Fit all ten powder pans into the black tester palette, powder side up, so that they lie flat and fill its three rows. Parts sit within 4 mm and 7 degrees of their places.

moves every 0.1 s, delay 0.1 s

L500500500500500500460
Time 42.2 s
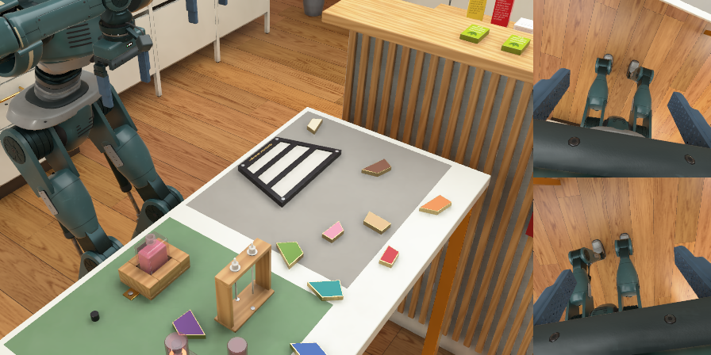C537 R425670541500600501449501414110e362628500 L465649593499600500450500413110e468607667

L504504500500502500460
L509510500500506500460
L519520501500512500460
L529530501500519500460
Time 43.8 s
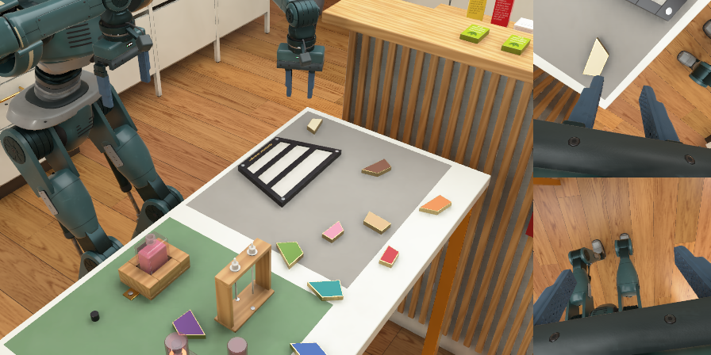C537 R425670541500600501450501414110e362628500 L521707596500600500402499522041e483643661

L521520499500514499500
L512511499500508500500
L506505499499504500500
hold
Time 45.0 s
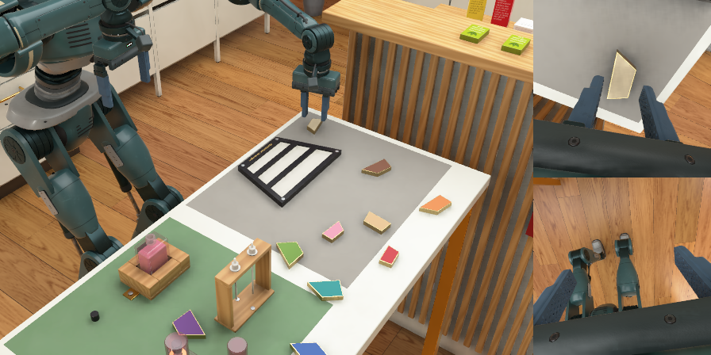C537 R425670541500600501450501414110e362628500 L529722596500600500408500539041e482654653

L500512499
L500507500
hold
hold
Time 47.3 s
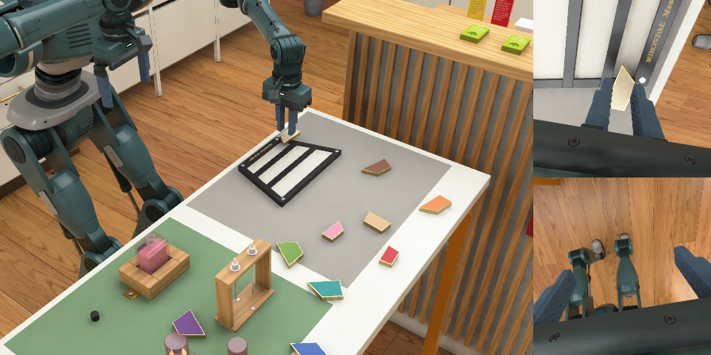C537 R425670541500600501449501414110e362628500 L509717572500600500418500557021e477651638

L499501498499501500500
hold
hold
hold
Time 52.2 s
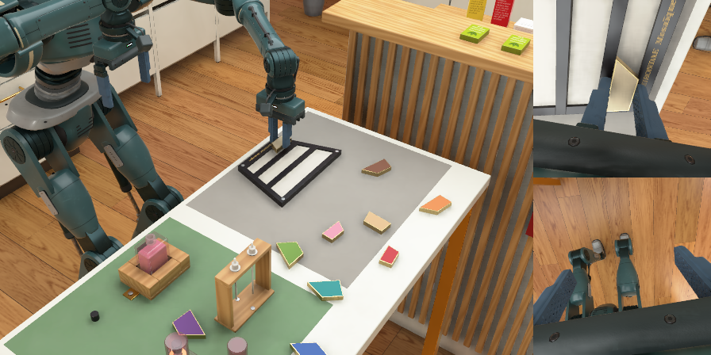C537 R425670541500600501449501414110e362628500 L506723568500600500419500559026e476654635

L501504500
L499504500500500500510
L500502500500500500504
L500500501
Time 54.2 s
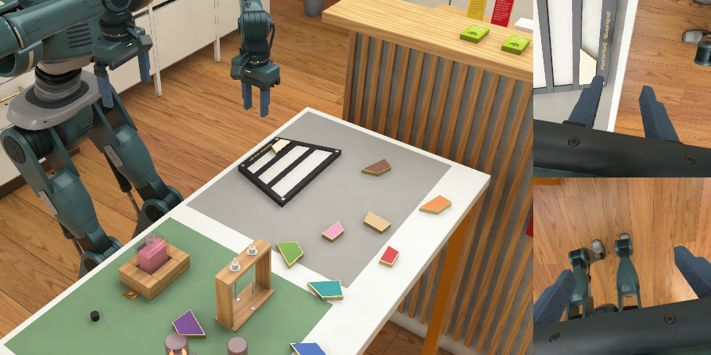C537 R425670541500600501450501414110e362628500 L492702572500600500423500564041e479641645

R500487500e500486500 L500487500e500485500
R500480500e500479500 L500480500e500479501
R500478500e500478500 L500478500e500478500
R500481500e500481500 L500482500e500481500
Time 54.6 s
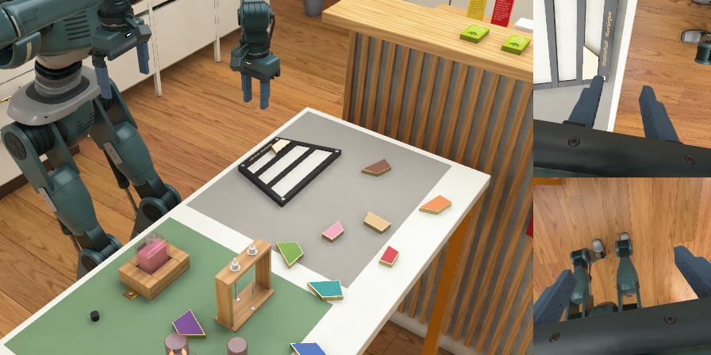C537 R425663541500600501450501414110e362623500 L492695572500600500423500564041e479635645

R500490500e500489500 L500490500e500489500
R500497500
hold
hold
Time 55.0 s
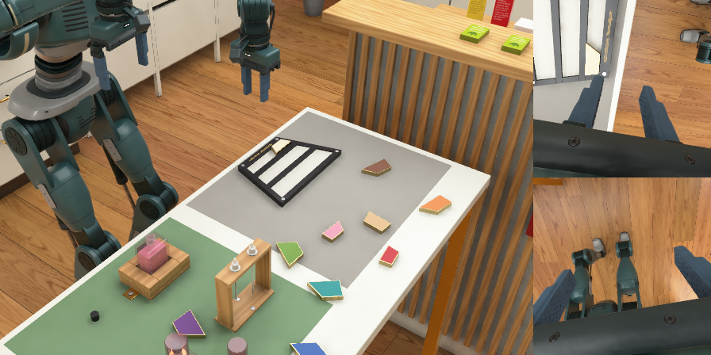C537 R425659541500600501450501414110e362617500 L492692572500600500423500564041e479630645

hold
hold
B503500500
B510500499
B521500497
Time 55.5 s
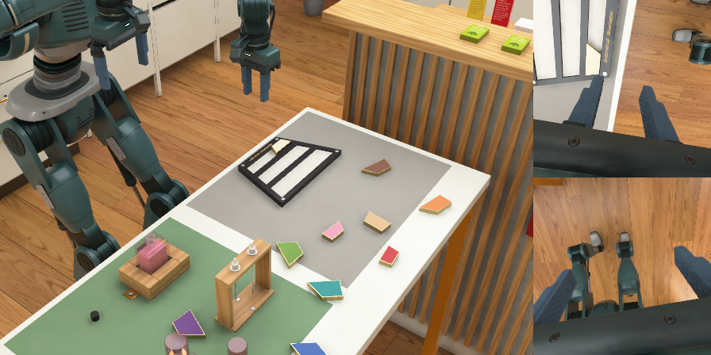C537 R426659541500600501449501414110e363617500 L493691572500600500423500564041e479630645

B531500496
B541500495
B548500494
B556499493
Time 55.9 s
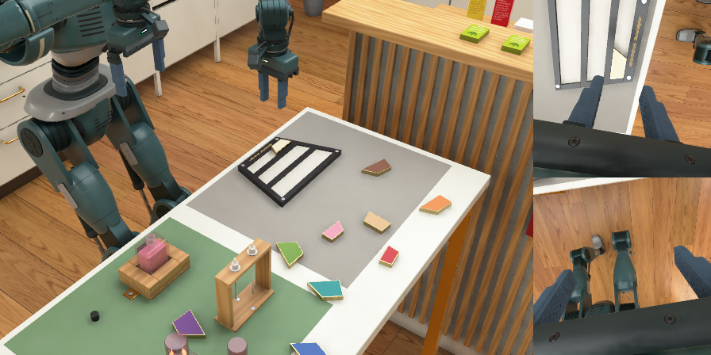C537 R437659533500600501448501414110e372617494 L504691563501600500424500565041e489630638

B561499493
B565500492
B568500492
B569499492
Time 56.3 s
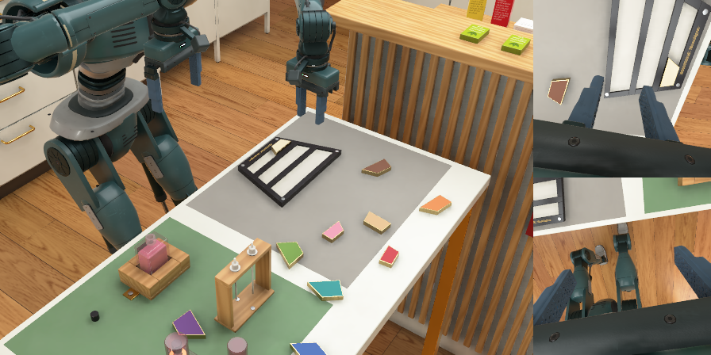C537 R458659518500600501446501416110e391617481 L526691546500600500426500567041e512630622

B567499492
B565499492
B561500492
B556500493
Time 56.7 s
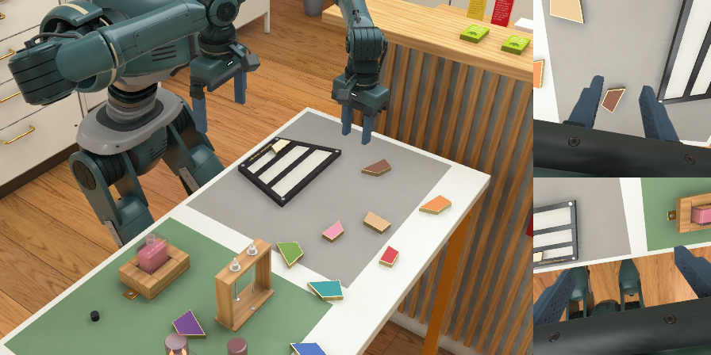C537 R480659500500600501444501417110e412617465 L549691527500600500427500569041e536630603

B549500494
B541499495
B532500496
B522500497
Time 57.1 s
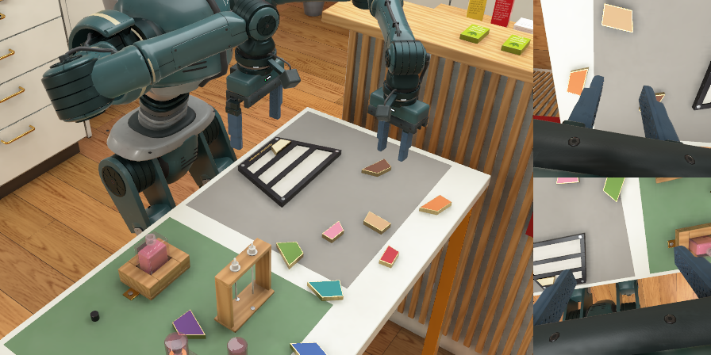C537 R495659488500600501443501418110e428617453 L564692513500600500429500570041e555630588

B511500499
hold
hold
hold
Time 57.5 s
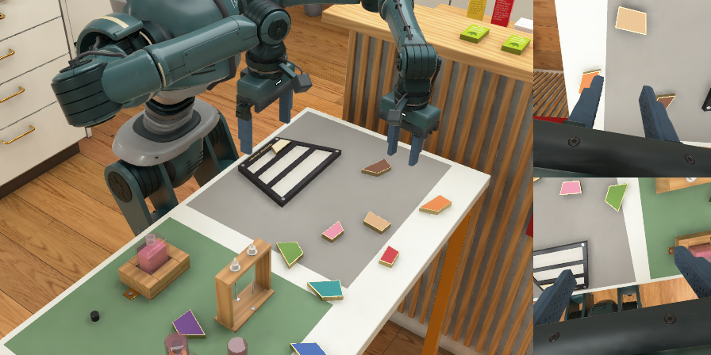C537 R498659485500600501443501418110e432617449 L567691511500600500429500570041e560630584

hold
hold
R495504494500501500500 L492505496
R488510486500503500500 L483511491
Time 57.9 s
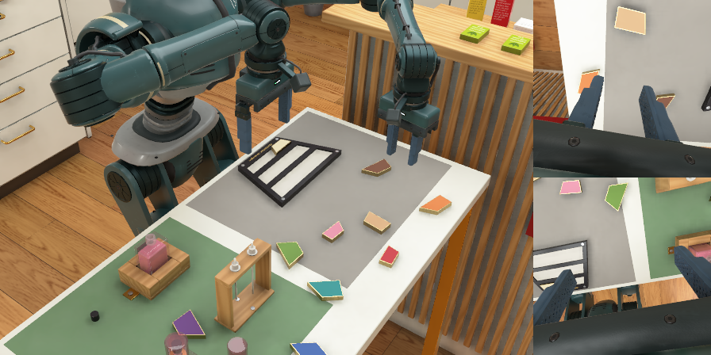C537 R498659485500600501443501418110e432617450 L567692511500600500429500570041e559630585

R480518473500506500500 L470521483
R473525463500509500500 L460528478
R467529457500510500500 L452533474e486515473
R465531454500510500500 L451534474e482514469
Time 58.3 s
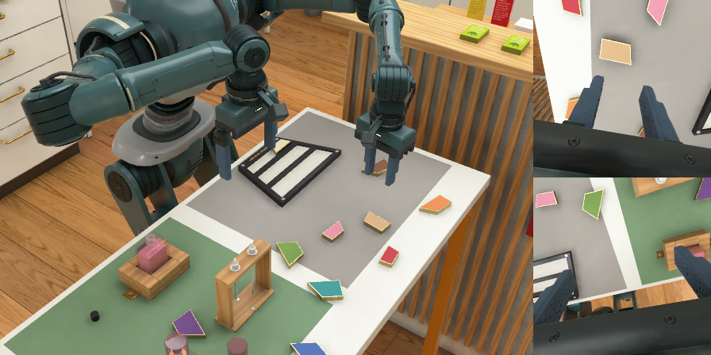C537 R489668473500600501435501424110e421624447 L553701503500600500429500570041e557634578

R465531453499511501500 L457530477499499500500e482514471
R465532453499511501500 L467523481e484512477
R465532453499511500500 L478515488
R465531454500510500500 L488508494500500501500
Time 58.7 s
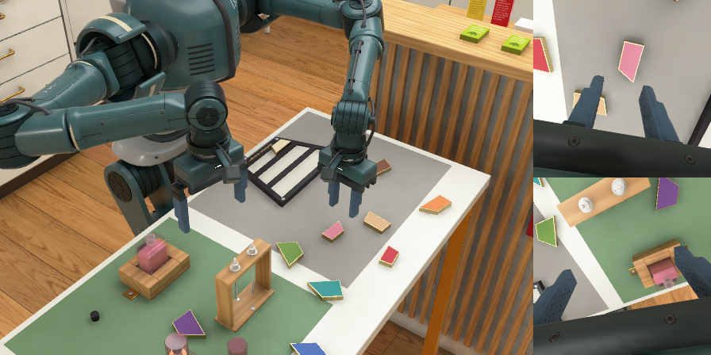C537 R473682452500600501423501436110e400636449 L536713494501600500428500570041e549640566

R465531454500510501500 L495504497
R466532455499510501500
R473535464499509500500
R481538474499506500500
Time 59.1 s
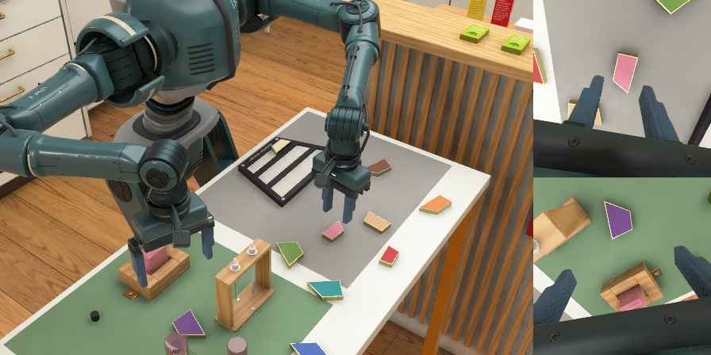C537 R459696433500600501415500448110e387643454 L534714493500600500428500570041e548642564

R490539485499503500500
R496537494
R498527498
R499515500
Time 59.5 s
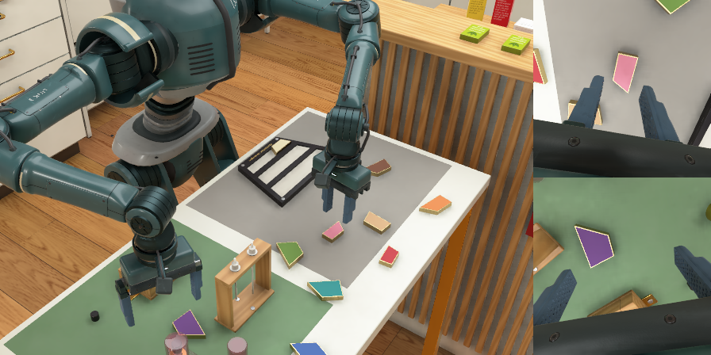C537 R455712427500600500412500452110e385645455 L534714493500600500428500570041e548642564

R500506500
hold
hold
hold
L498514500
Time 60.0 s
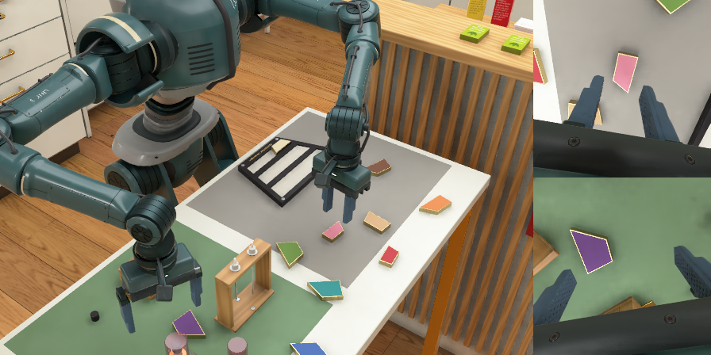C537 R454714427500600500412500452110e385645455 L534714493500600500428500570041e548642564

L497528500
L497529500500499500500
L499519500
L500511500
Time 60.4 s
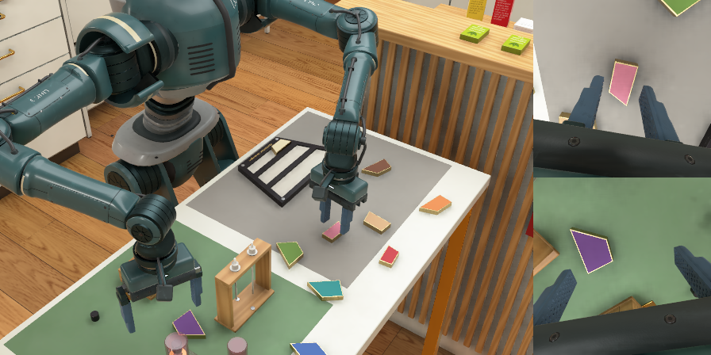C537 R455714427500600500412500452110e385645455 L533723493500600500428500569041e547647563

L500507500500500500477
L500504500
hold
L500500500
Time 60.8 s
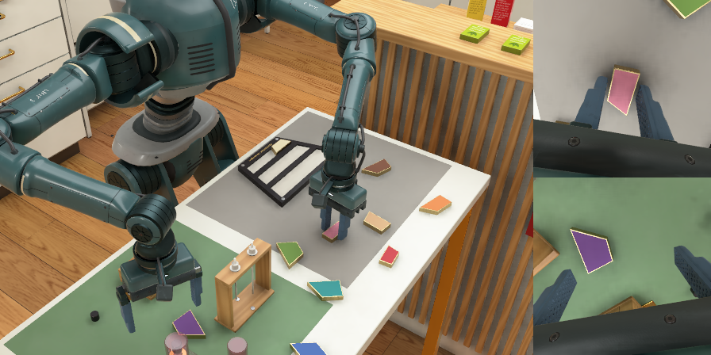C537 R454714427500600500412500452110e385645455 L533727493500600500428500569029e546649563

hold
hold
L500499500
L500496500
L500491501
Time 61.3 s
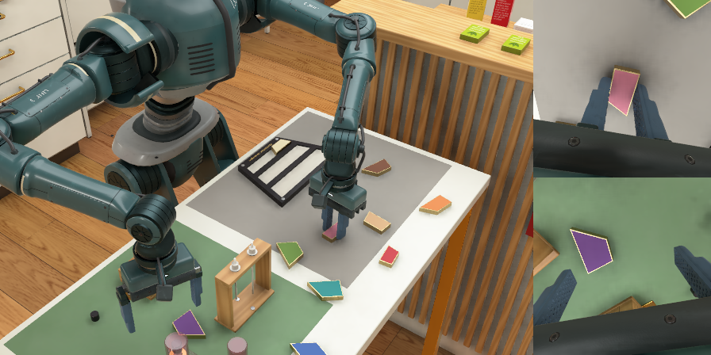C537 R454714427500600500412500452110e385645455 L533727493500600500428500569026e546649563

L497482506e505485504
L493476513
L486474527500499500500
L480476540501498500500
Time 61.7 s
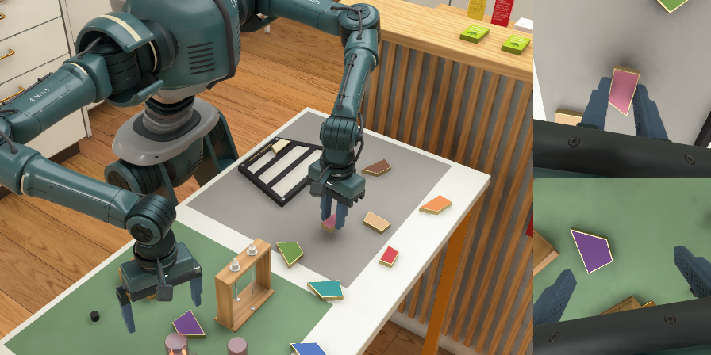C537 R454714427500600500412500452110e385644455 L532720495500600500428500569026e549643565

L475482549501497500500e519477531
L473491553501497501500e516482529
R500500500 L472497555501497501500e514488528
L472499555501497501500e512491526
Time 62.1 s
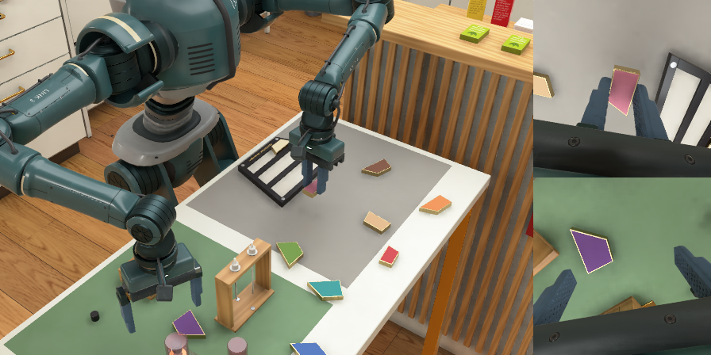C537 R454714427500600500412500452110e385645455 L522712515500600499425501566026e557635577

L471501556501497501500e509493522
L471502556501497500500e507495518
L473507553e506499514
L475513548501498501500e504504508
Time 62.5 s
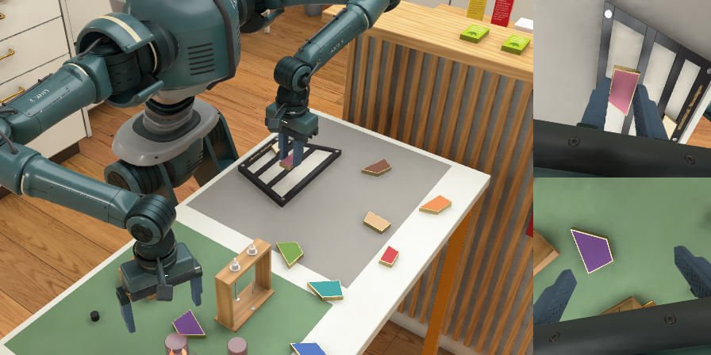C537 R455714427500600500412500452110e385645455 L510712538500600500422500563026e561631587

L479514540501498501500e503508504
L484513531500498500500
L490509519500499500500
L494505511
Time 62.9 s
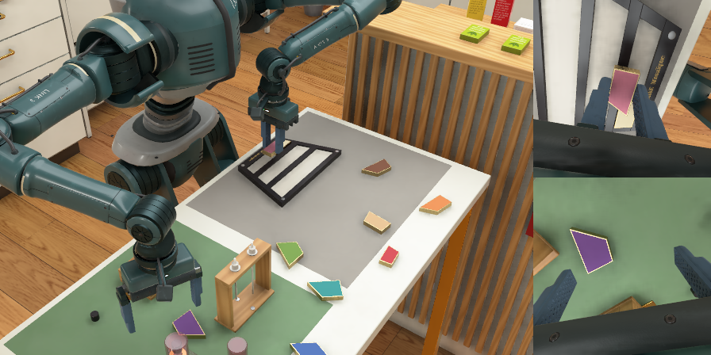C537 R454714427500600500412500452110e385645455 L501717556500600500421500561026e562634589

hold
hold
hold
L498502498500499500500
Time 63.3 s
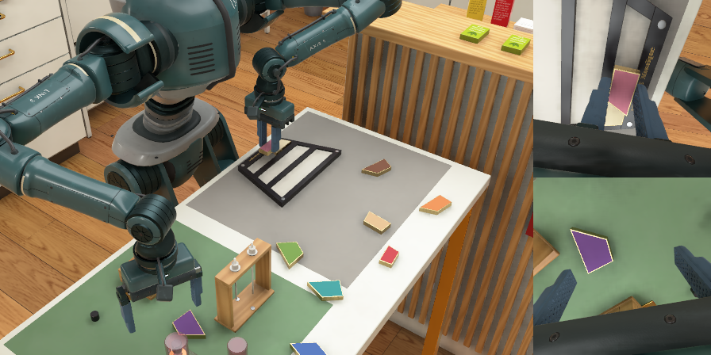C537 R455714427500600500412500452110e385645455 L500718558500600500420500561026e562635589

L497504497500498499500
L497506498
R501502500 L499506499
R504512499500501500500 L499507500
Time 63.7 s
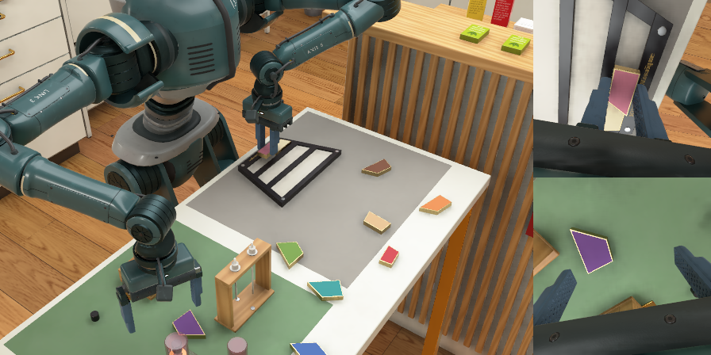C537 R454714427500600500412500452110e385645455 L499720558501600500419501559026e561637587

R507522497 L500507500
R506523497 L500507500
R503517498 L501506500
R501512499 L500504500
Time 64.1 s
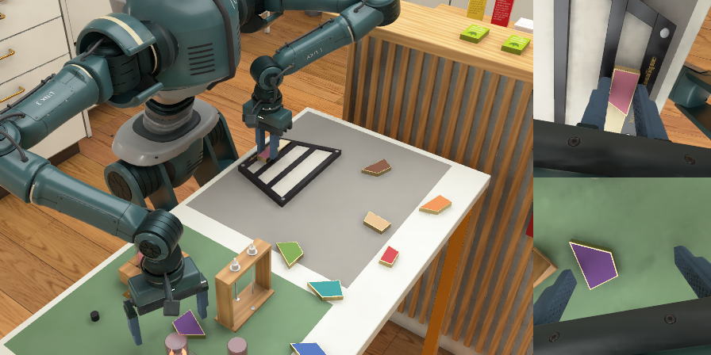C537 R457722426500600500412500453110e389645453 L499723558501600500419500559026e561639586

R501507500500500500460 L500503500499500500510
R500503500500500500460 L500501501499500500504
R500501500500500500460 L500500501500500500500
R500500500500500500460
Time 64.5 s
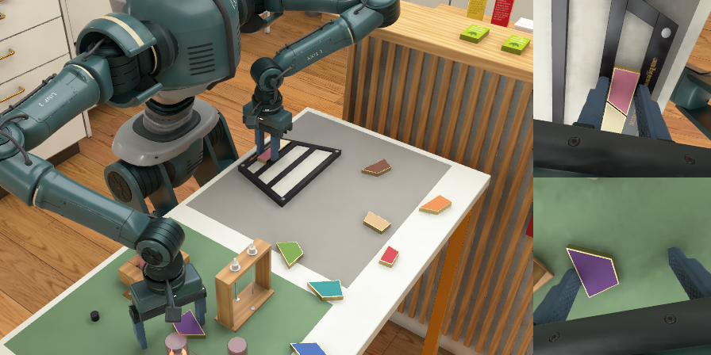C537 R457725426500600500412500453093e390646452 L499724558501600499419501559030e562640586

R500500500500500500460
R500500500500500500460
R500500500500500500461
hold
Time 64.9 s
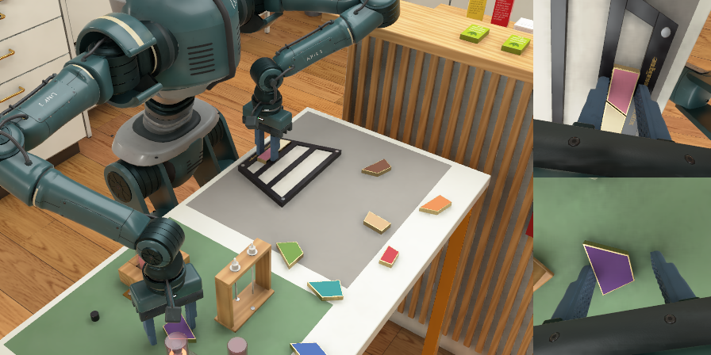C537 R457725426500600500412500453057e390646452 L499724558501600500419501559030e561640586

hold
hold
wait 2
R500499500
R500496500 L500496500
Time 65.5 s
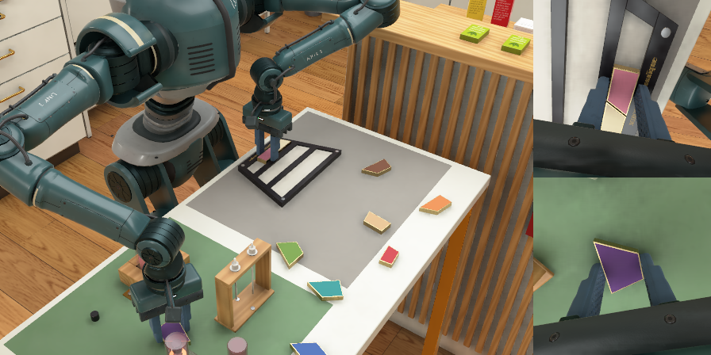C537 R457725426500600500412500453040e390646452 L499724558501600500419501559030e561640586

R500490500 L502491500500499500500
R502479503500501500500 L513485498500493500500
R505468508500502500500 L526482496500486500518
R510456517500504500500 L541479494500478500500
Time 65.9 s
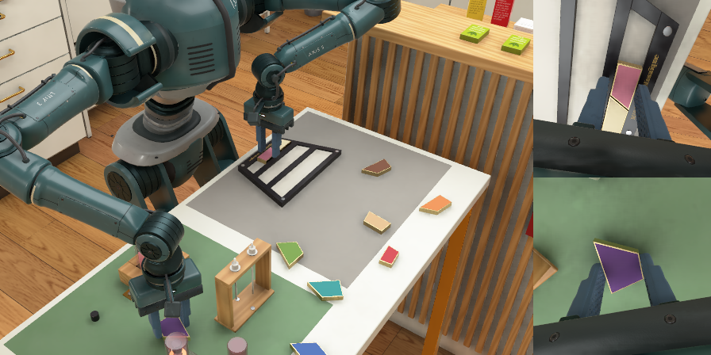C537 R457721427500600500412500453040e389645453 L501720557501600500417501556030e562637589

R515448526500507500500 L553477492500472500500e508481549
R518448531500508500500e506490497 L560480491500468500500e505485548
R519453533500508500500 L563484490500466500500e503492541
R522470538500509500500 L563487491500466500500e501496533
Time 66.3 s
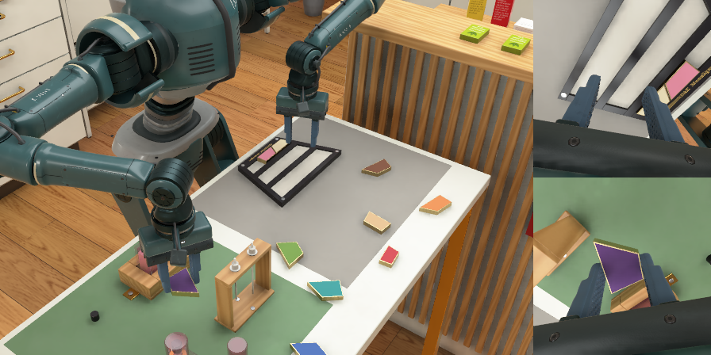C537 R463700436500600500408500461040e389643453 L522711554501600500402501520048e566630608

R524489544501511501500 L562487491500466500500e499497522
R529501552501513500500 L564487490500465500500e499497516
R532508556501514500500 L563488490499466500500e499498508
R532511558501514499500 L564488490500466500500
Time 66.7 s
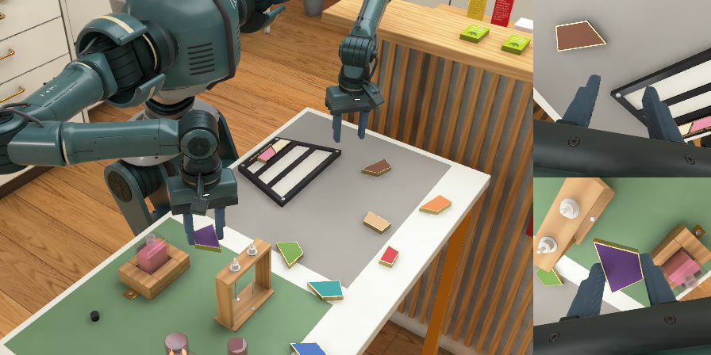C537 R473693455500600499403500476040e398638449 L549706550500600500405500469048e566629619

R532512558501514499500 L563487491500466499500
R533512559501514499500e562490495 L561487490500467499500
R533512558500514499500e567489500 L558489491499469499500
R533512559500515499500e572493507 L550490492499473500500
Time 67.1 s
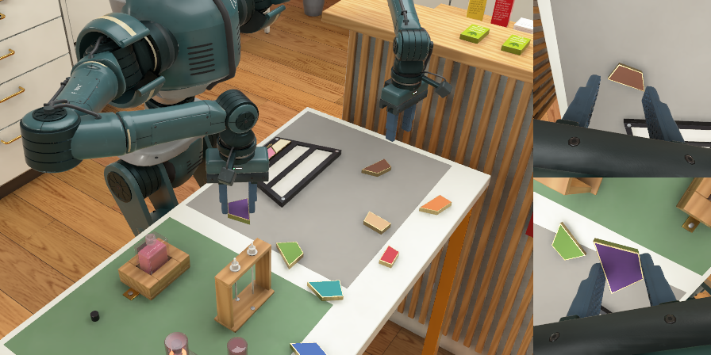C537 R487697480499600500400499496040e421634445 L576700546500600500432500427048e566629618

R533512559501515499500e572496514 L539492493500479500500
R534511558501515499500e571499521 L526495495500486499500
R534511557501514499500e568501528 L514497497500492499500
R534512559501514499500 L506499499
